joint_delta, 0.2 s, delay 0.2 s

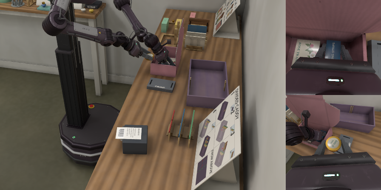R joints 4 69 -48 116 3 -21 -122, 485 -210 1040, 74 35 -57, 42 -91 0, 50. L joints 28 -7 -58 46 20 -44 -136, 596 -56 889, 64 0 -77, 0 -100 0, 49. Torso joints 944. Base. Camera 819 -1814 1984, -18 78 -60, 97 23 0

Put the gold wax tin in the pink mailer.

R501499500499499500500495 L503493501475495517508495 B500500500
